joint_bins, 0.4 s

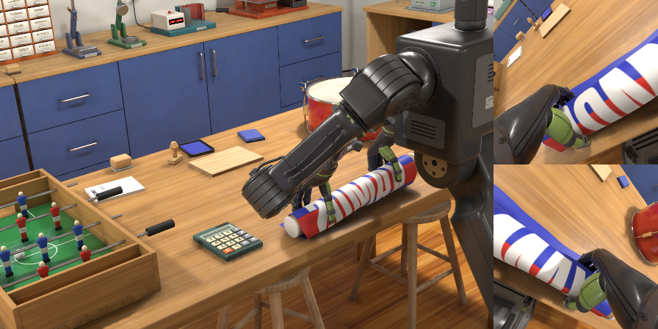R joints 36 36 -67 121 30 -96 69, 342 -118 56, -34 -6 -94, 94 -2 -34, 53, tips 15 8 124, 21 77 125, 4 76 125, -13 77 122, -27 77 109. L joints 32 43 -70 123 19 -84 73, 345 137 31, -20 1 -98, -98 -1 20, 78, tips 15 0 125, 21 -94 125, 4 -94 125, -12 -94 122, -27 -92 108. Torso joints 456. Base. Camera -843 1207 851, 75 -54 -39, -60 -79 -6

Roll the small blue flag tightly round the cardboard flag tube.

128 128 128 128 128 128 128 102 128 128 128 128 128 128 128 128 128 128 128 128 128 128 128 136 126 133 125 147 120 121 207 128 128 128 128 128 128 128 128 128 128 128 128 128 128 128 128 128 128 128
